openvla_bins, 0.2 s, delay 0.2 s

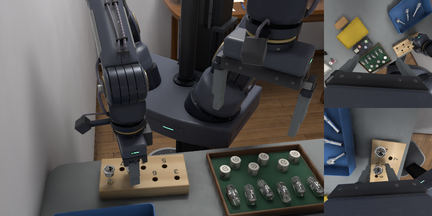R -66 138 729, 0 80 59, -28 -57 77, 44. L 142 8 511, 0 80 59, -83 -33 44, 110. Camera 605, 0 -81 -59

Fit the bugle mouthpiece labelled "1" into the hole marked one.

128 108 115 128 128 128 101 128 128 128 128 128 128 255
